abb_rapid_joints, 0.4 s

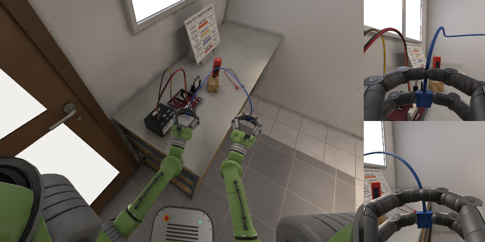R joints -8 -34 24 104 62 36 5, 526 -260 1069, 90 -36 23, -37 -93 -1, 0, tips 19 -9 129, 18 0 130, -18 17 130, -18 -18 130. L joints -33 -22 14 107 76 26 -3, 537 16 1070, 97 -17 19, -17 -98 0, 0, tips 18 9 131, 18 -5 131, -18 -18 130, -18 18 130. Torso joints 752. Base. Camera 103 4 1589, 58 5 -81, 9 -100 0
T_ROB_R: MoveAbsJ [-8.0,-33.8,24.0,104.0,62.1,35.7,5.3], vmax, fine, tool0;
T_ROB_R: g_MoveTo 0.0;
T_ROB_R: Set_thumb [18.6,-9.3,128.9];
T_ROB_R: Set_index [18.4,-0.1,129.7];
T_ROB_R: Set_middle [-18.4,17.2,130.4];
T_ROB_R: Set_ring [-18.4,-17.9,130.5];
T_ROB_L: MoveAbsJ [-32.6,-22.5,14.0,107.3,75.9,26.0,-2.9], vmax, fine, tool0;
T_ROB_L: g_MoveTo 0.0;
T_ROB_L: Set_thumb [18.3,9.5,130.8];
T_ROB_L: Set_index [18.4,-4.8,131.3];
T_ROB_L: Set_middle [-18.4,-17.8,129.6];
T_ROB_L: Set_ring [-18.4,17.7,129.8];
Set_torso [751.9];
Set_base [0.0,0.0,0.0];

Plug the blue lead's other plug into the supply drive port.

T_ROB_R: MoveAbsJ [-7.9,-33.7,24.0,104.0,62.1,35.6,5.4], vmax, fine, tool0;
T_ROB_R: g_MoveTo 0.1;
T_ROB_R: Set_thumb [18.5,7.7,116.9];
T_ROB_R: Set_index [18.4,-26.2,105.6];
T_ROB_R: Set_middle [-18.4,-11.3,109.9];
T_ROB_R: Set_ring [-18.4,11.1,109.5];
T_ROB_L: MoveAbsJ [-32.7,-22.4,14.0,107.2,75.9,26.0,-3.0], vmax, fine, tool0;
T_ROB_L: Set_thumb [18.4,-9.1,115.0];
T_ROB_L: Set_index [18.4,23.9,105.0];
T_ROB_L: Set_middle [-18.4,10.1,110.6];
T_ROB_L: Set_ring [-18.4,-10.2,109.7];
Set_base [-1.1,-10.2,1.2];
